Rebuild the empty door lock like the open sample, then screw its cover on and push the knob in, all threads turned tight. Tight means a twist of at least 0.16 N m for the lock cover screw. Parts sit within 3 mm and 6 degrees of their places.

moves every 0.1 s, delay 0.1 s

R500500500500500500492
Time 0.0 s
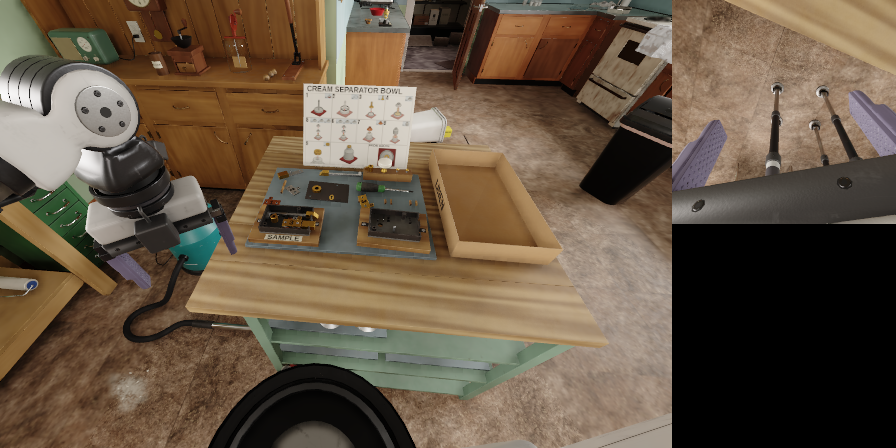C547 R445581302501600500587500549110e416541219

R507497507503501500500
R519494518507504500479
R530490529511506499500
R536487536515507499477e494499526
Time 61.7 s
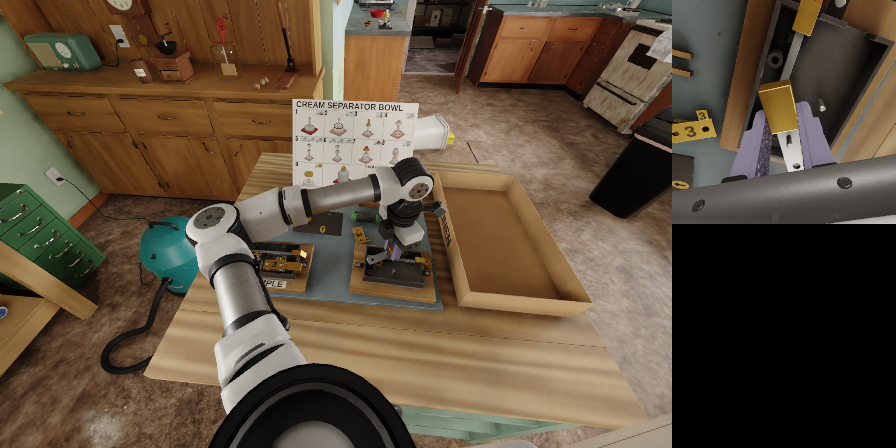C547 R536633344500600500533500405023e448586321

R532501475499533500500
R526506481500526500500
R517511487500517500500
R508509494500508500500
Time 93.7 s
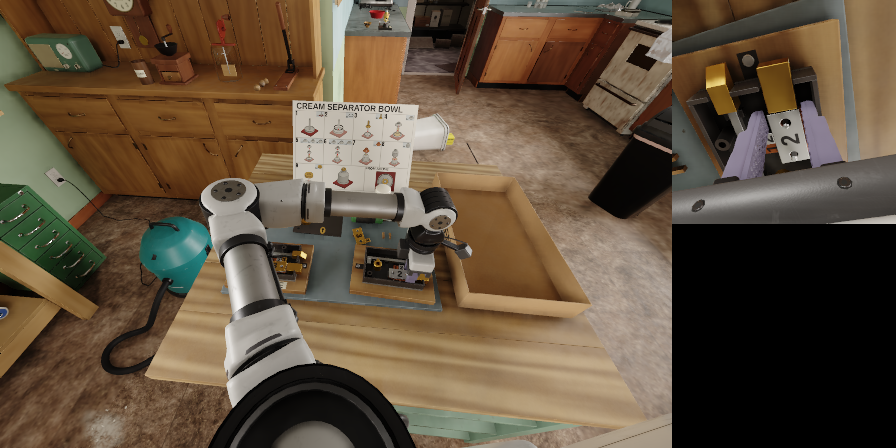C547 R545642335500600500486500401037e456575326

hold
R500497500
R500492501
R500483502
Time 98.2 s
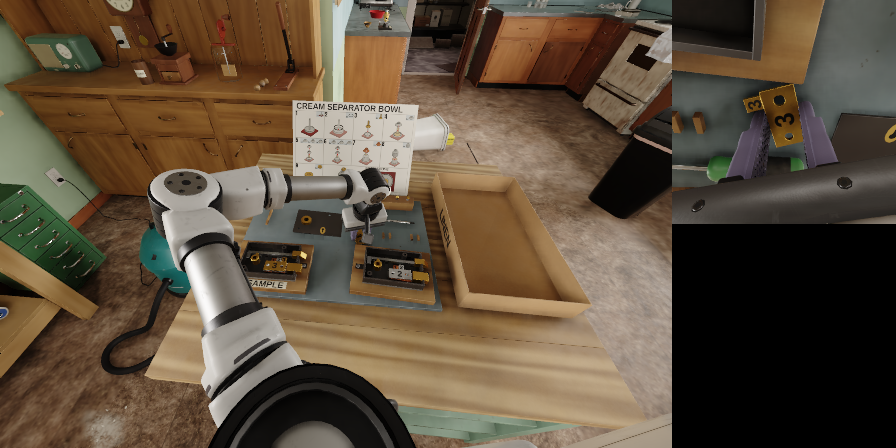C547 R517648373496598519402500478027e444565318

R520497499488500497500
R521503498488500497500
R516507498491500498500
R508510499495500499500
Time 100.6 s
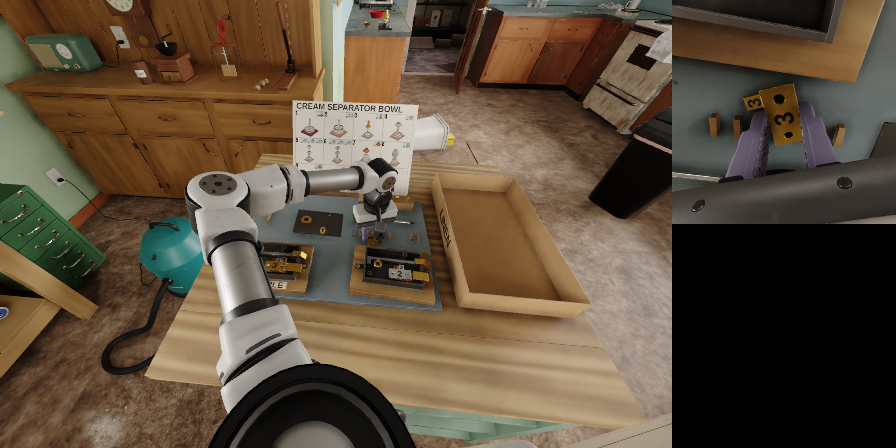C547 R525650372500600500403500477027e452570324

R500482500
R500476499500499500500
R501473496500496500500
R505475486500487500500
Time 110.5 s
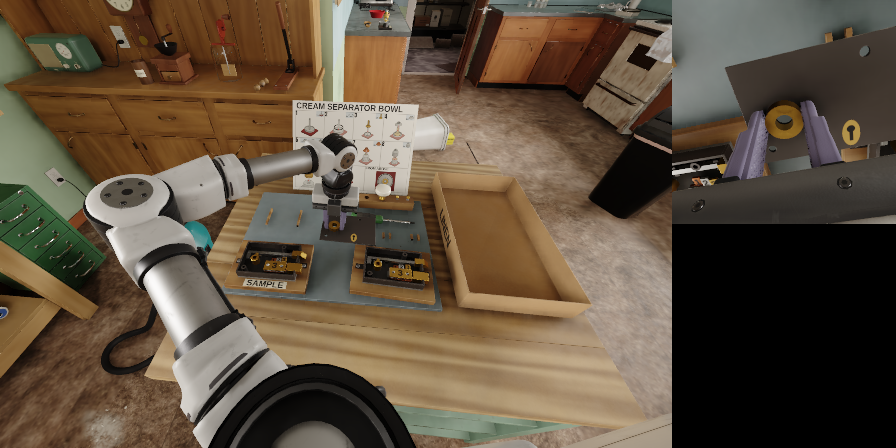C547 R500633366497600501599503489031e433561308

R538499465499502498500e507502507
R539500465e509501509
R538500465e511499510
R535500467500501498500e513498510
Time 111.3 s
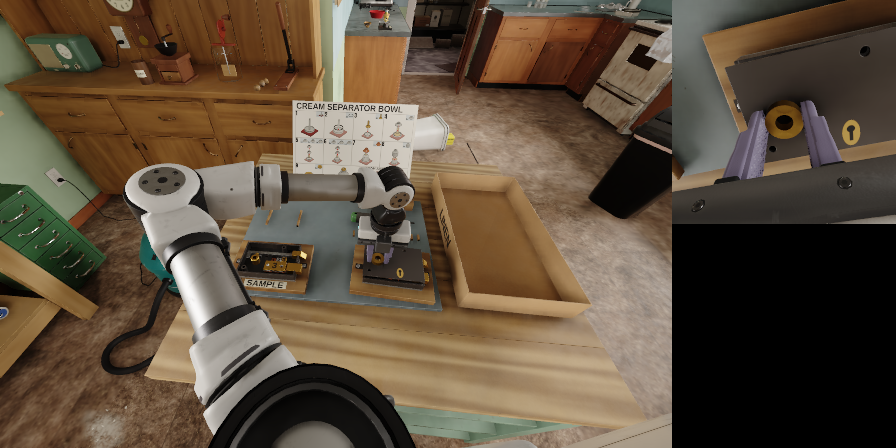C547 R526637342500600500599500486031e441561315

hold
hold
hold
R500499500500502500500
R501499500
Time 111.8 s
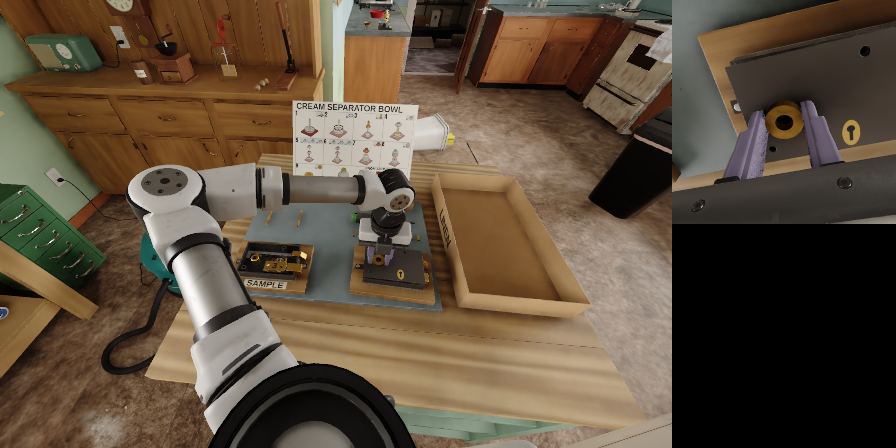C547 R526637342500600500599500486031e441562315

R501500500500502499500
hold
R500500500
R500500500
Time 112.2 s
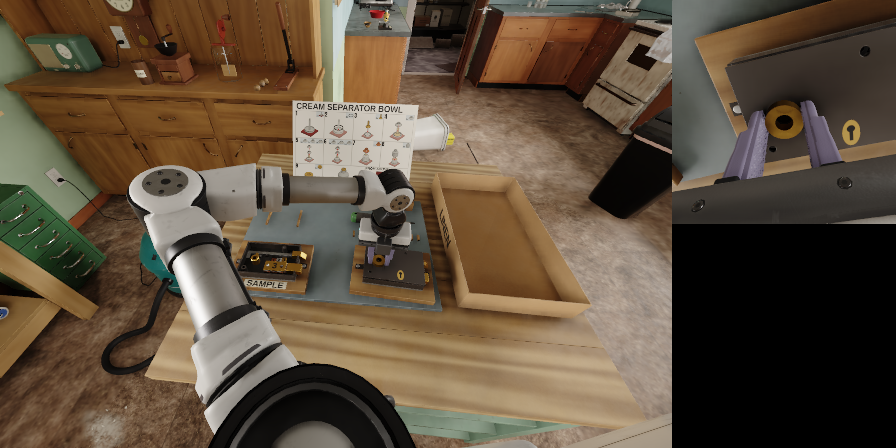C547 R526637342500600500599500483031e441562315

R500501500
R500502500
R500502500
R500502500
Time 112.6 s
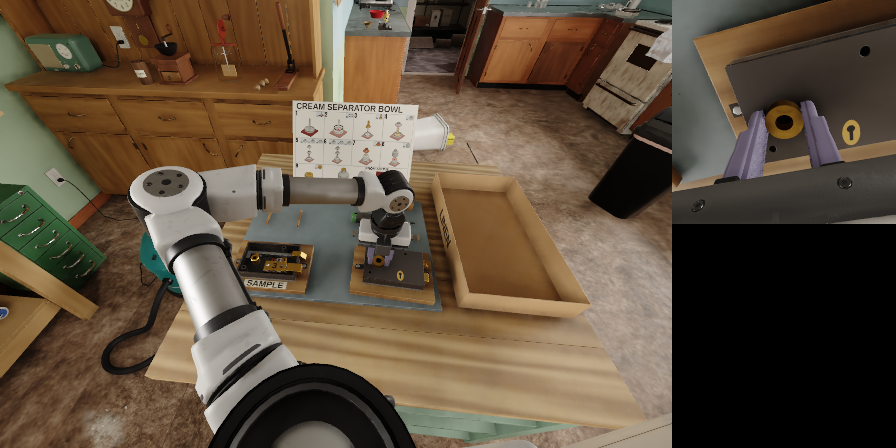C547 R526638342500600500599500483031e441563315

hold
hold
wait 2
R500500500500500501510
R500500500500500501508
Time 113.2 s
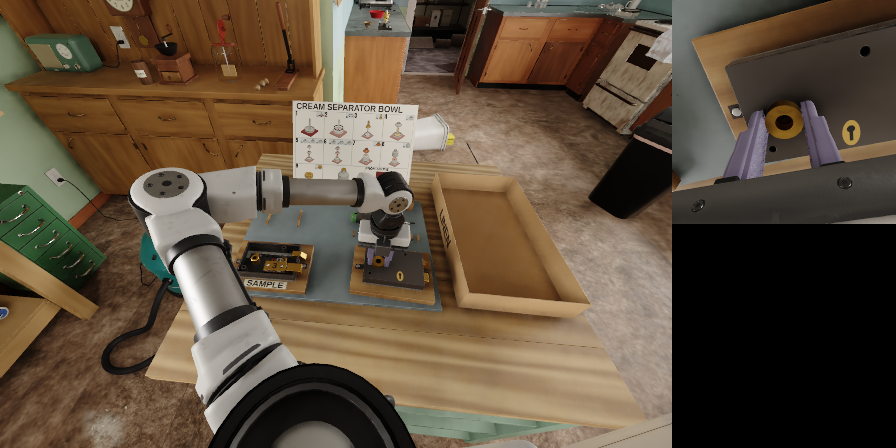C547 R526639342501600500599499483031e441563315

hold
hold
hold
hold
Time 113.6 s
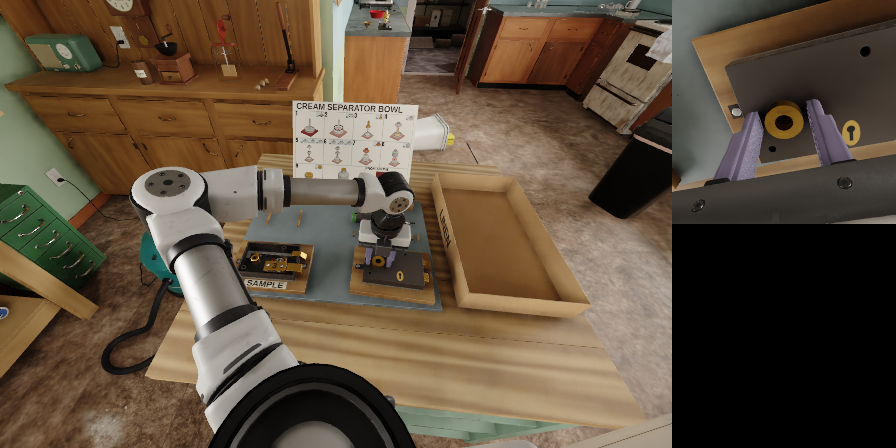C547 R526639342500600500599500483039e441563316

hold
hold
R500495500
R500489500
R500482500
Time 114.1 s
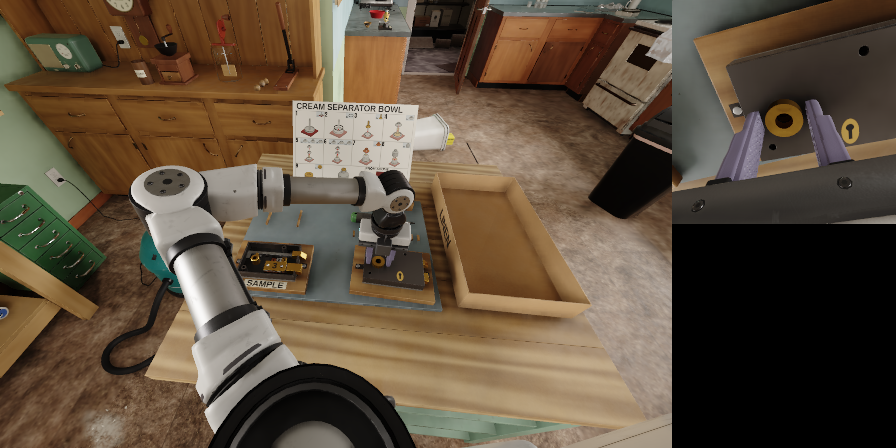C547 R526637342500600500599500483039e441563316

R501478502501499499497
R504476512506493497500
R508478525511485495500
R514485540517477491494
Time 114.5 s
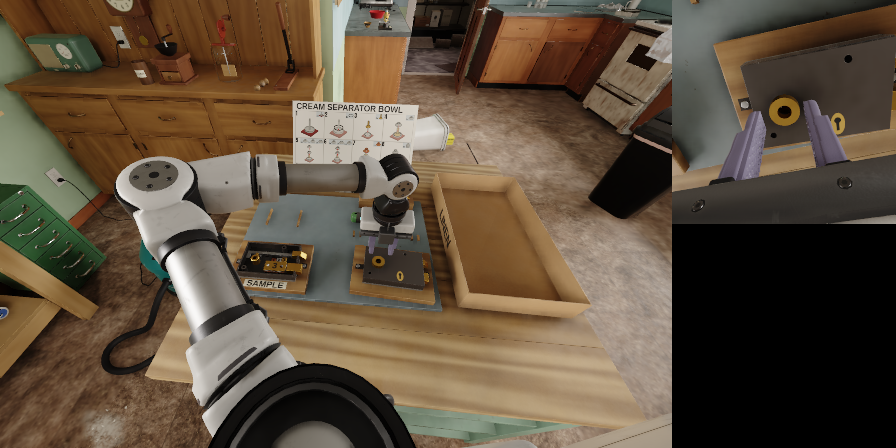C547 R527628346502600506600498491036e441558314

R518491550522471487489
R520493555521469483500
R520493556518469481496
R519496555510468482500
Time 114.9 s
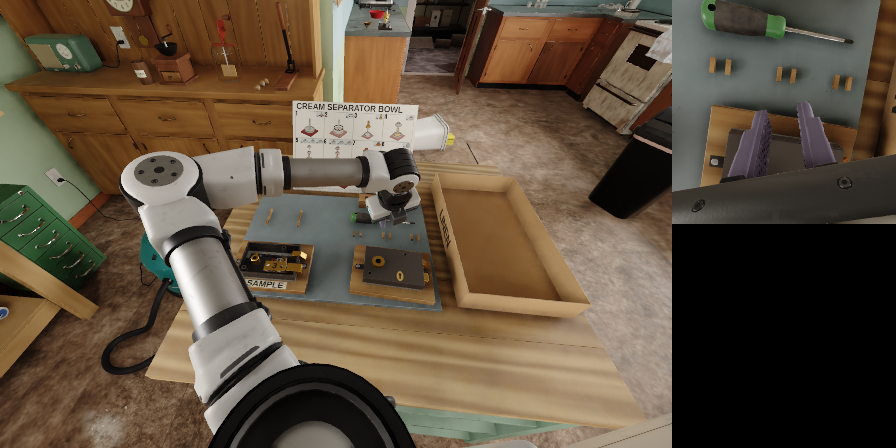C547 R535624367513592537593476529021e442557315

R519499553500468484500
R518503550489468488500
R517506547481469491500
R515506540479472496500
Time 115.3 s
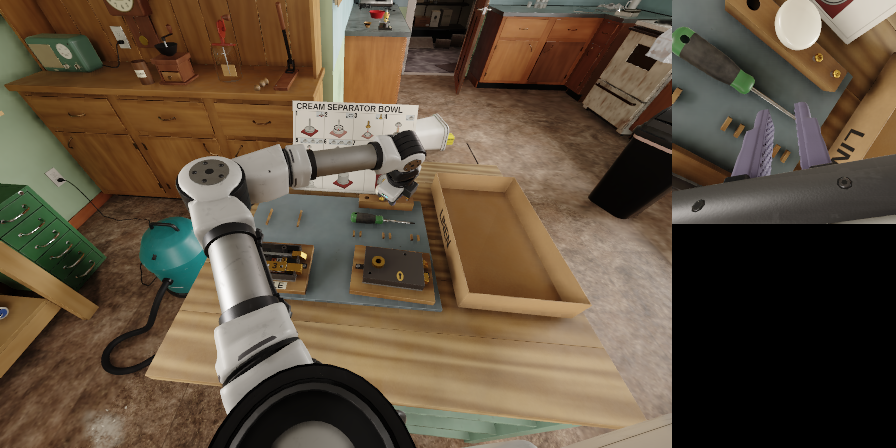C547 R543624389512592538563464569021e453564323

R513506533479475499500
R511507528480477501500
R510514524483480502500
R509520521486483503500
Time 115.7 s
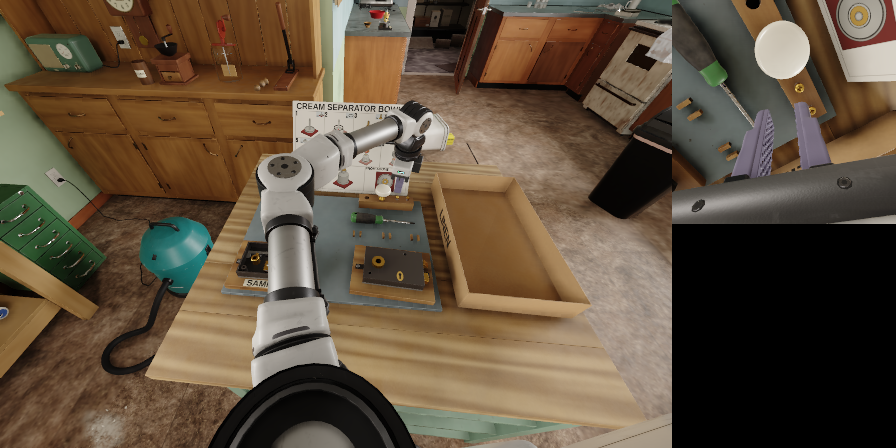C547 R548626404504599511532488594021e478568333

R505524514491489503500
R502526505496495501500
R500519501
R500508501
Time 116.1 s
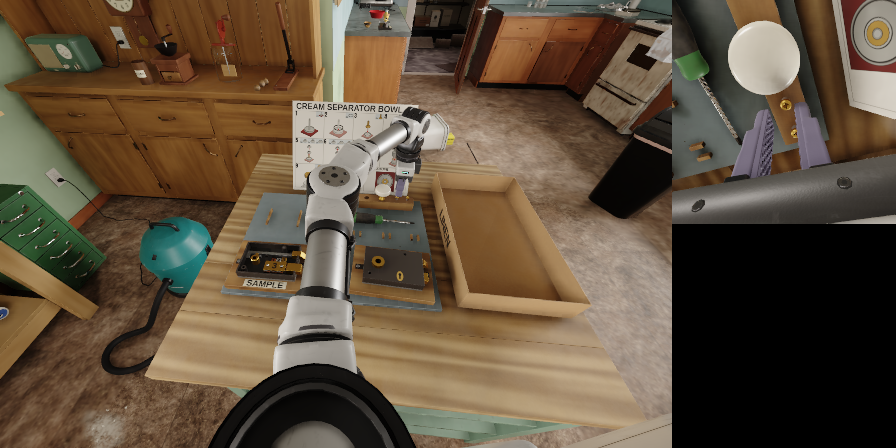C547 R550637408500600499518500598021e497574335

R500502500
hold
hold
R500501501
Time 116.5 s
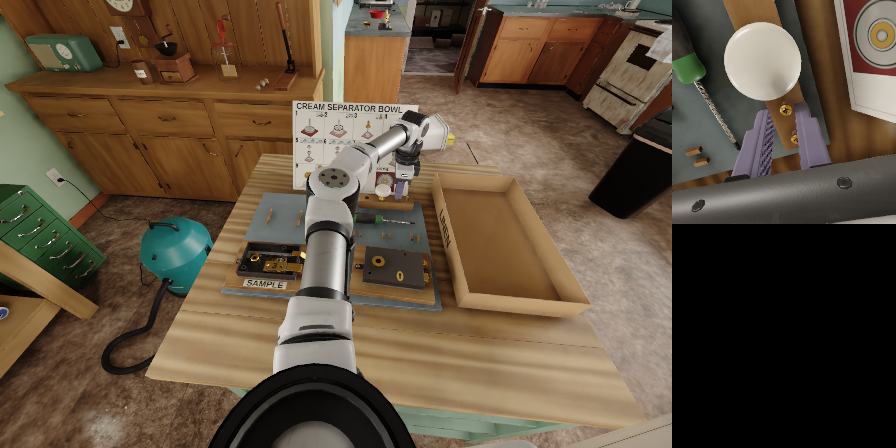C547 R550638408500600500519500598021e497576335

R501503502
R501506501
R500509500
R500508500
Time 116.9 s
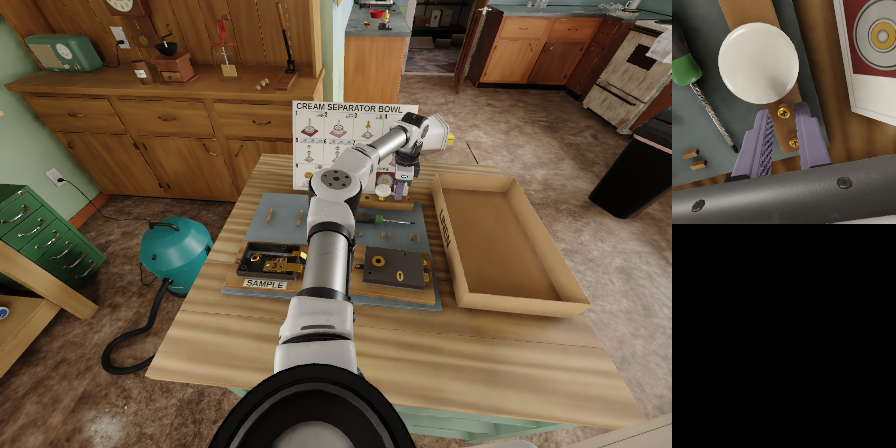C547 R550639409500600500519500598021e498576335

R500505500
R500502500
hold
R500500500500500501479
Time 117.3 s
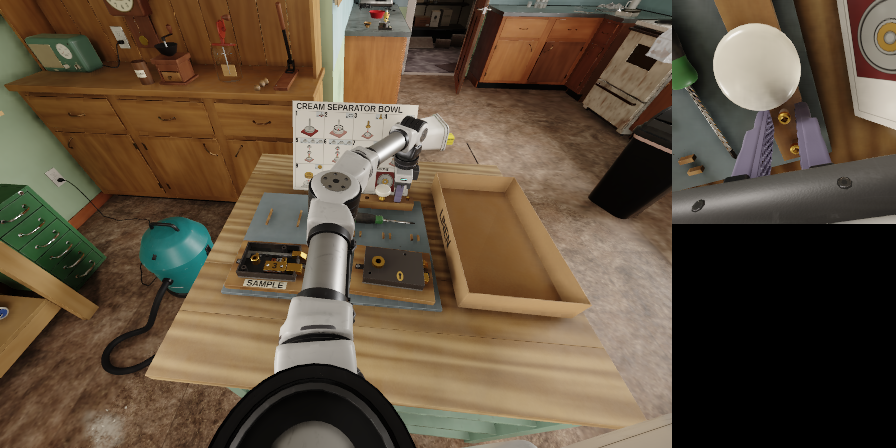C547 R550641409500600500519500598021e498578335

hold
R500500500500500500500
hold
hold
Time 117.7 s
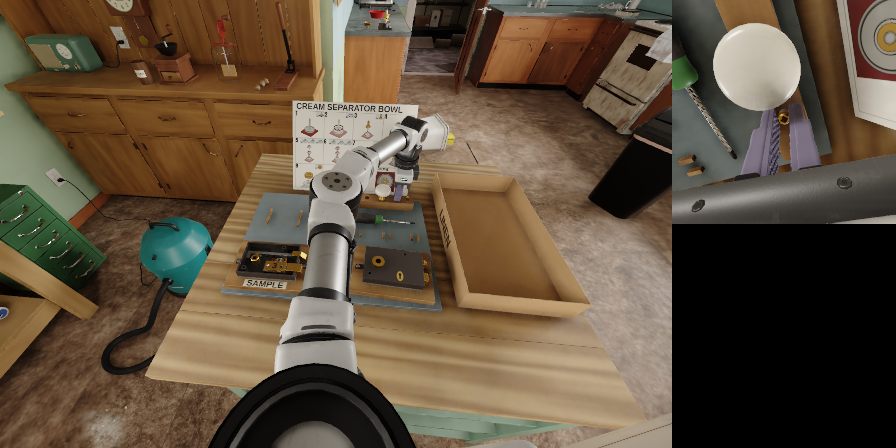C547 R550641409500600500519500598010e498577335

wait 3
R500497500
R500493500
R500489500
R500485500
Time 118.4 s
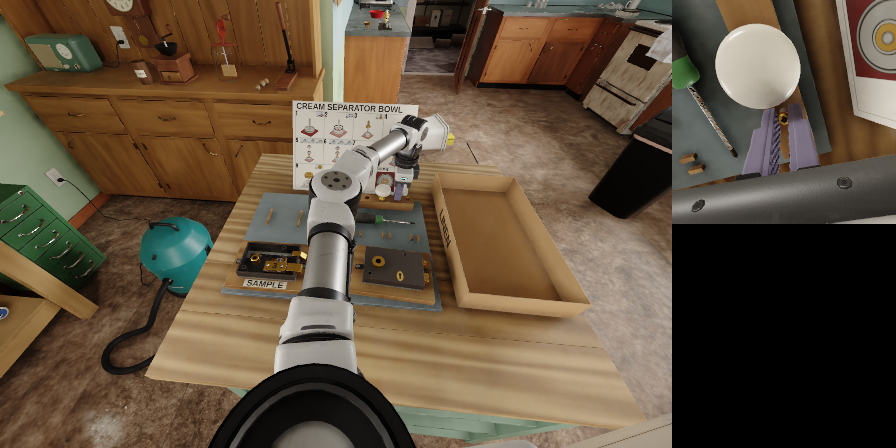C547 R550640409500600500519500598010e498577335

R500478500
R500471497
R499470485
R497474470
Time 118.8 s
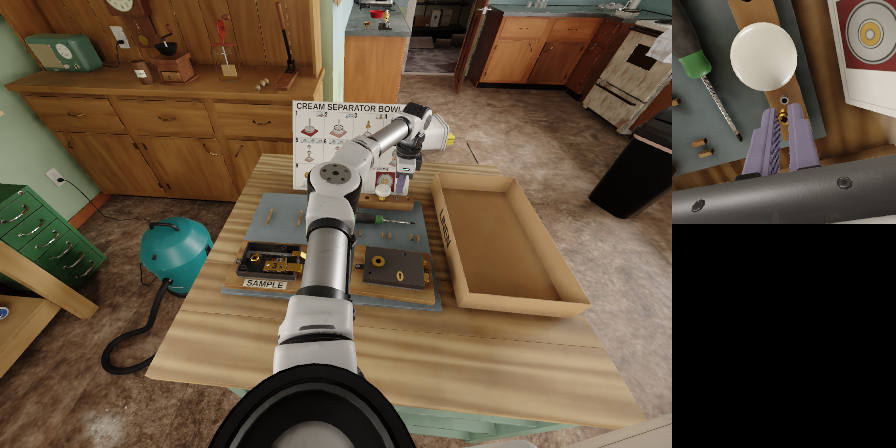C547 R550631408500600500519500598010e497572335

R496484458
R496494450
R496500447499501500500
R496501447e463499491
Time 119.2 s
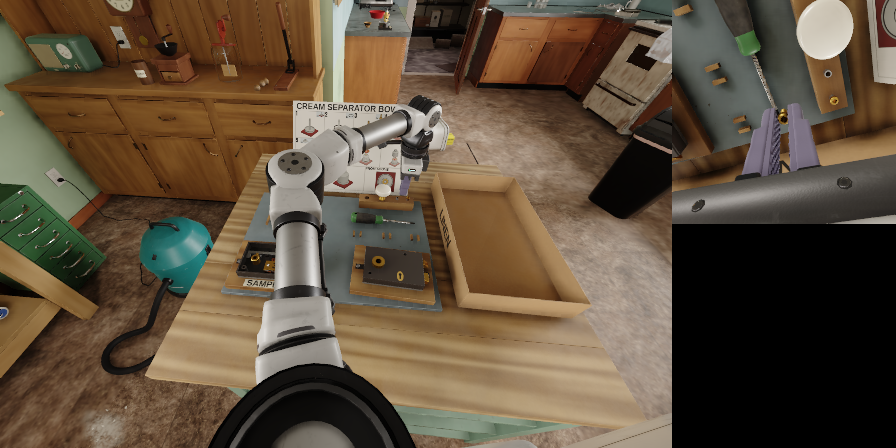C547 R549623392500600501519499598010e480566333

R496501448
R496501448
R496501447
R497502448
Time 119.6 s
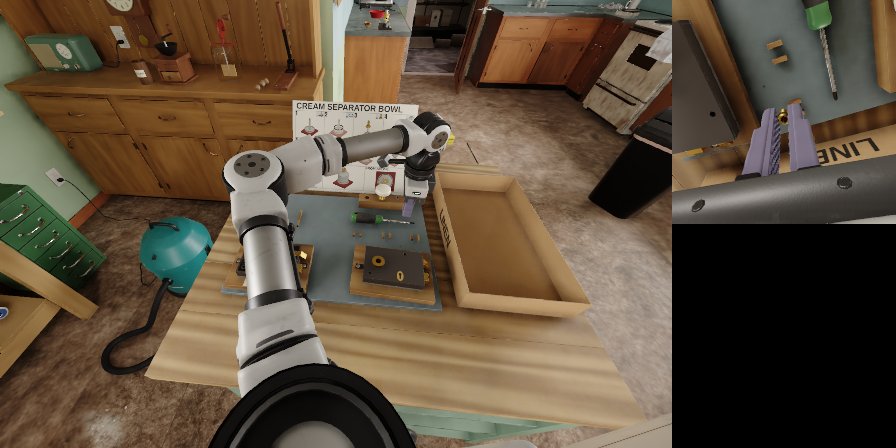C547 R547623370500600501519499598010e466565329

R498510457
R498520467499501500500
R499526481
R500525493
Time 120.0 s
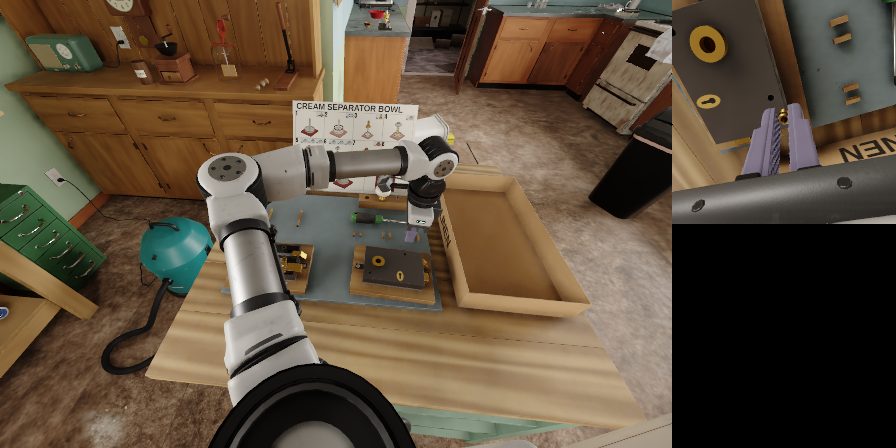C547 R545628351500600500520500598010e459565326

R500515499
R500506500
hold
hold
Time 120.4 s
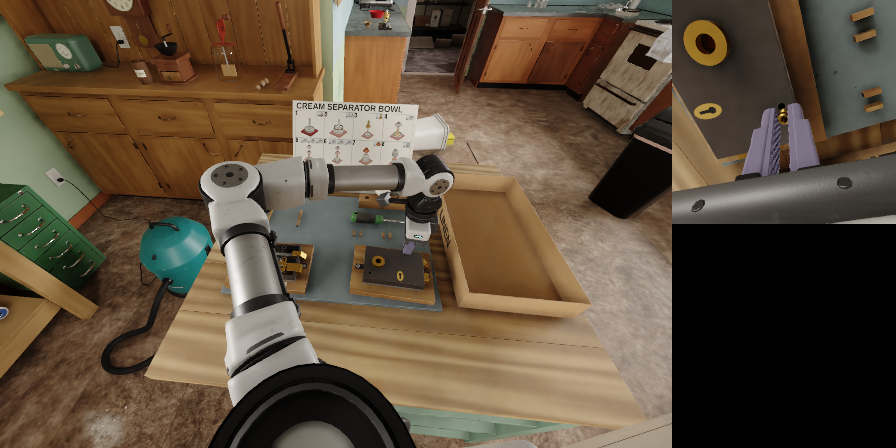C547 R545634349500600500520500598010e458568327

hold
R499500500
hold
R499500499
R499501500
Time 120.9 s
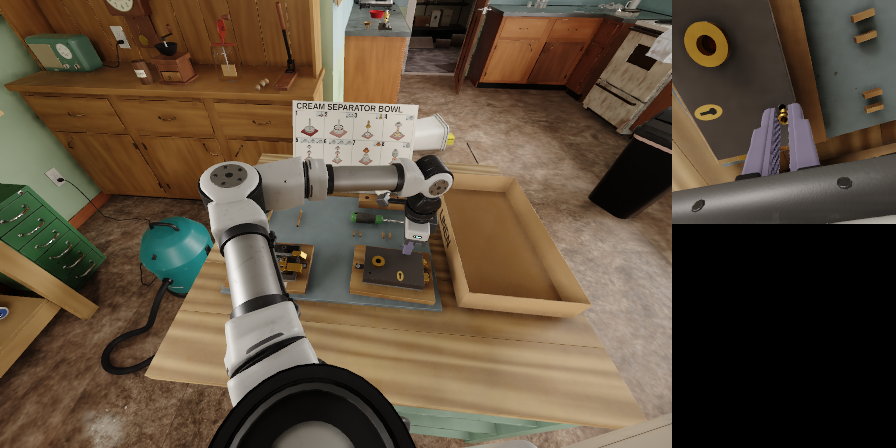C547 R545635349500600500520500598010e458568326

hold
R500502500
R500503500
R500504500
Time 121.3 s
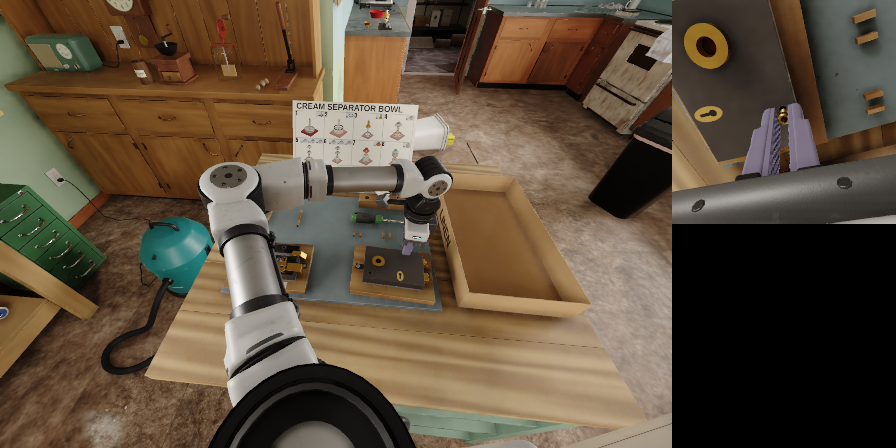C547 R545635349500600500520500598010e458568326

R500504500
R500504500
R500504500
R500504500
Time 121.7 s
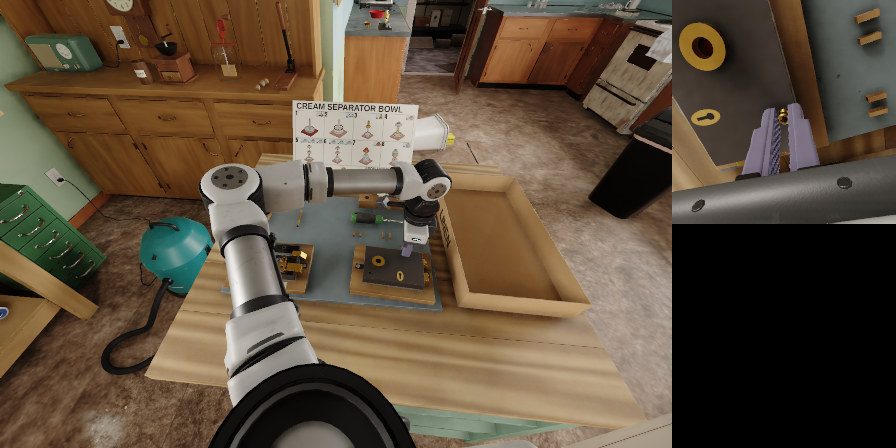C547 R545637349500600500520500598010e458569326

R500504500
R500504500
hold
R500500500
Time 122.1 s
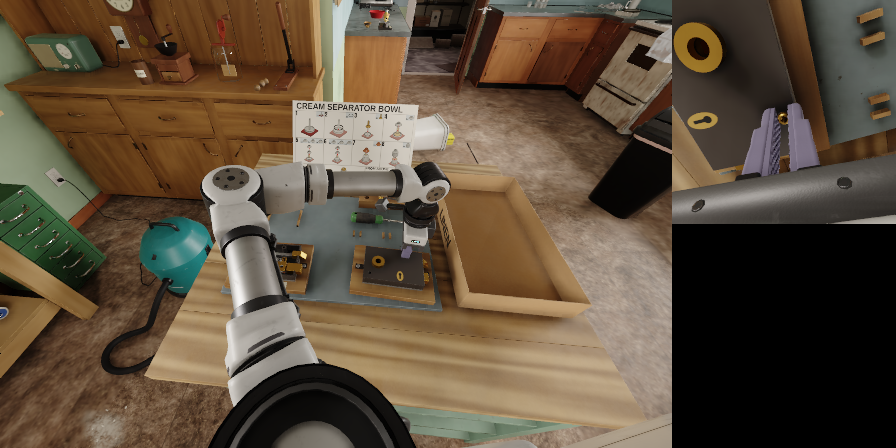C547 R545638349500600500520500598010e458570327

hold
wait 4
R500500500500522500500
R500500500500545500500
R500500500500554500500
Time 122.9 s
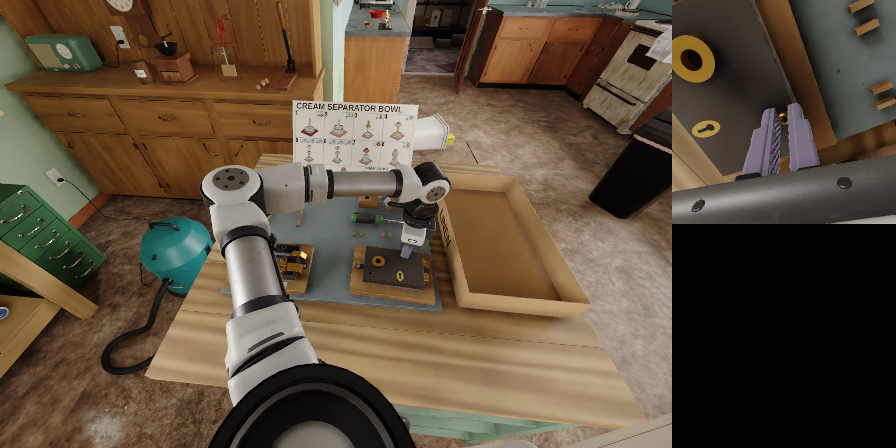C547 R545638349500600500541500591010e458570327

R500500500500555500500
R500500500500555500500
R500500500500555501500
R500500500500555501500
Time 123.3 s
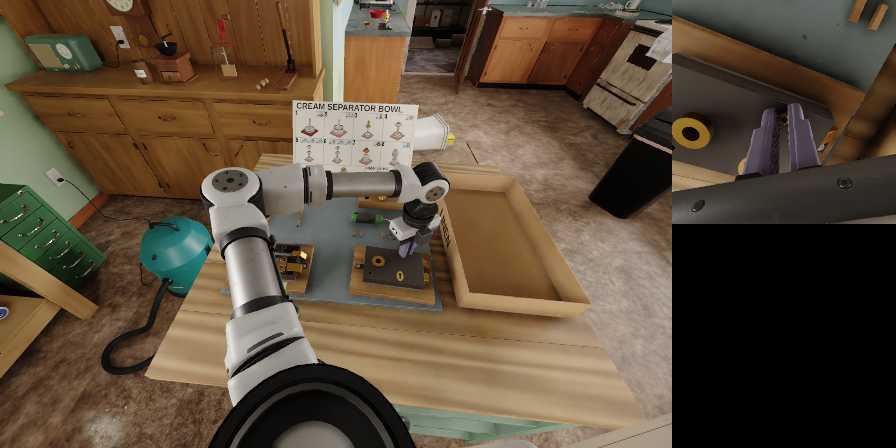C547 R545638349500600500594500533010e457571326

R500500500500555501500e501506501
R500500500500555500500
R500500500500555500500
R500500500500555500500
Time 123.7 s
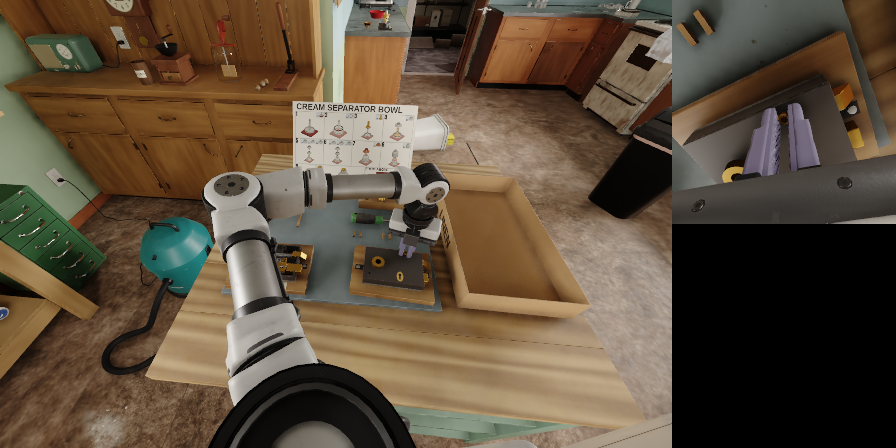C547 R545639349500600500589500454010e458573327

R500500500500555501500
R500500500500554501500
R500500500500554501500
R500500500500555500500e500505500
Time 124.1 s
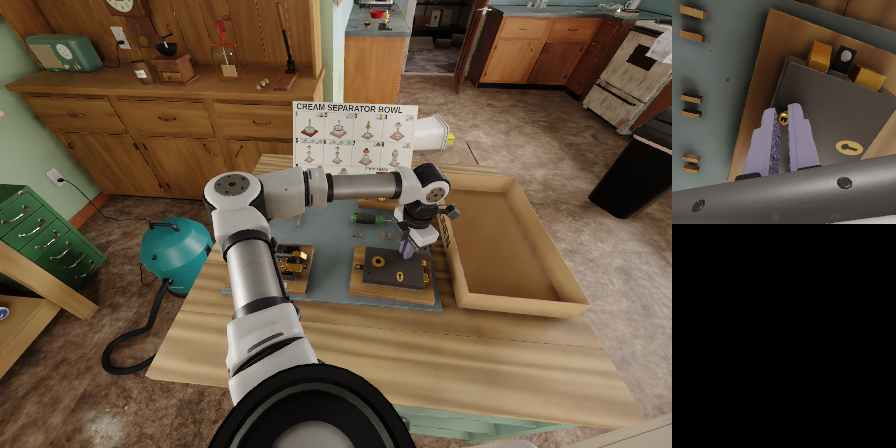C547 R545639349500600500528500404010e458573327

R500500500500555500500
R500500500500555501500
R499500500500555501500
R500500500500555501500
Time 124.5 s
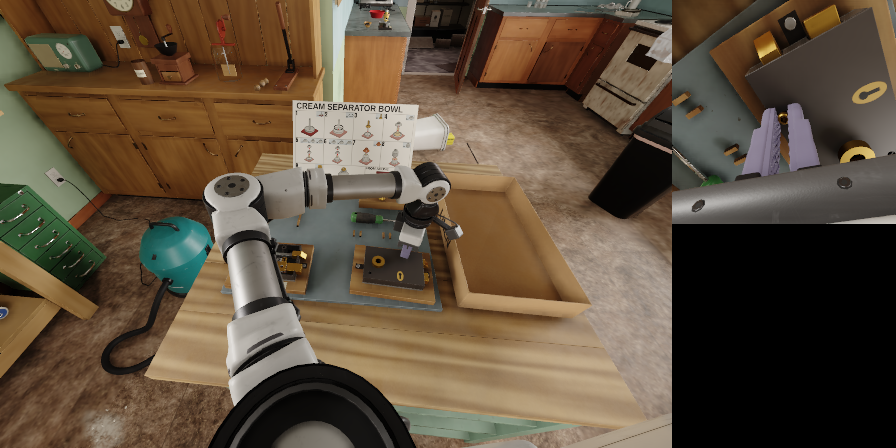C547 R545638349500600500449500414010e458573327

R500500500499555501500
R500500500499555501500
R500501500500555500500e500504500
R500501500500555500500
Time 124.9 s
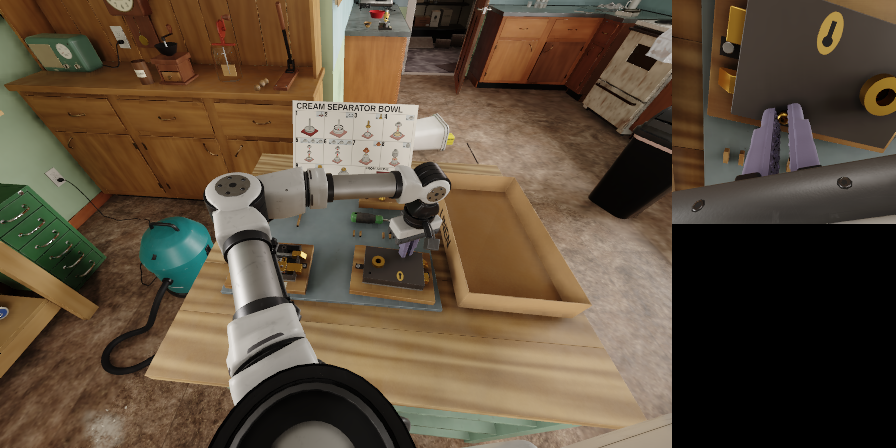C547 R545638349499600500403499477010e458573327

R500501500500555500500
R500501500500555500500
R500501500500555501500
R500501500500555501500e499504500
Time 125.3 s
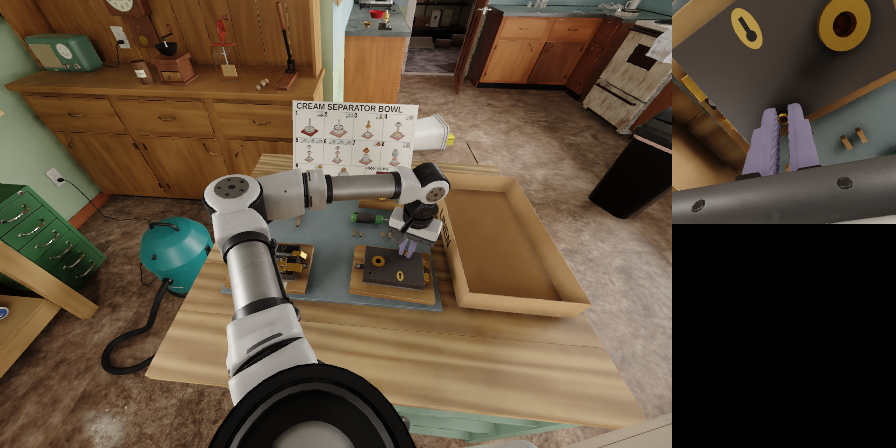C547 R545638349500600500417500555010e457574327

R500501500500551501500
R500501500500532500500
R500501500500512500500
hold
